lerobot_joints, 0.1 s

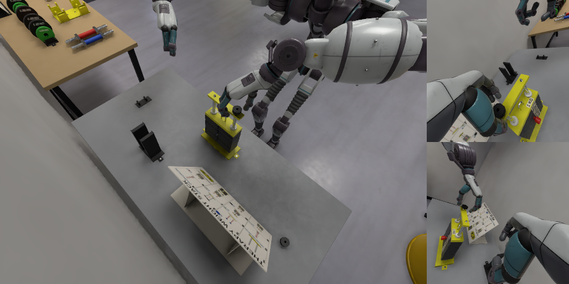R joints 109 72 -64 110 107 -54 -16, 700 -277 390, 20 24 -95, 60 74 31, 27, tips 24 26 134, 25 91 135, 9 55 93. L joints 155 41 -121 117 85 -46 49, 685 47 326, 0 0 -100, -86 51 1, 56, tips 22 -20 153, 33 -96 155, 9 -97 155. Torso joints 437. Base. Camera 1088 296 881, -38 -33 -87, -70 72 3
{"right_j1.pos": 108.8, "right_j2.pos": 72.1, "right_j3.pos": -64.0, "right_j4.pos": 109.9, "right_j5.pos": 106.8, "right_j6.pos": -54.1, "right_j7.pos": -15.8, "right_grip.pos": 22, "right_thumb_x.pos": 24.0, "right_thumb_y.pos": 25.6, "right_thumb_z.pos": 133.5, "right_index_x.pos": 24.7, "right_index_y.pos": 90.8, "right_index_z.pos": 135.0, "right_middle_x.pos": 8.8, "right_middle_y.pos": 54.6, "right_middle_z.pos": 92.7, "left_j1.pos": 154.6, "left_j2.pos": 40.6, "left_j3.pos": -121.2, "left_j4.pos": 116.7, "left_j5.pos": 85.3, "left_j6.pos": -46.0, "left_j7.pos": 48.7, "left_grip.pos": 47, "left_thumb_x.pos": 21.7, "left_thumb_y.pos": -19.7, "left_thumb_z.pos": 153.4, "left_index_x.pos": 33.5, "left_index_y.pos": -96.4, "left_index_z.pos": 154.7, "left_middle_x.pos": 9.3, "left_middle_y.pos": -96.6, "left_middle_z.pos": 154.7, "t1.pos": 437.0, "forward.pos": 0.0, "left.pos": 0.0, "turn_left.pos": 0.0}

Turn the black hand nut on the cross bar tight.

{"right_j1.pos": 108.9, "right_j2.pos": 72.1, "right_j3.pos": -63.9, "right_j4.pos": 110.0, "right_j5.pos": 106.8, "right_j6.pos": -54.1, "right_j7.pos": -15.7, "right_grip.pos": 23, "right_thumb_x.pos": 24.1, "right_thumb_y.pos": 25.5, "right_thumb_z.pos": 133.7, "right_index_x.pos": 25.0, "right_index_y.pos": 91.1, "right_index_z.pos": 135.4, "right_middle_x.pos": 8.9, "right_middle_y.pos": 54.5, "right_middle_z.pos": 92.3, "left_j1.pos": 150.6, "left_j2.pos": 41.1, "left_j3.pos": -116.8, "left_j4.pos": 114.0, "left_j5.pos": 84.8, "left_j6.pos": -48.8, "left_j7.pos": 46.4, "left_grip.pos": 48, "left_thumb_x.pos": 21.9, "left_thumb_y.pos": -19.4, "left_thumb_z.pos": 153.4, "left_index_x.pos": 33.5, "left_index_y.pos": -96.9, "left_index_z.pos": 154.6, "left_middle_x.pos": 9.1, "left_middle_y.pos": -97.2, "left_middle_z.pos": 154.6, "t1.pos": 436.6, "forward.pos": 0.0, "left.pos": 0.0, "turn_left.pos": 0.0}
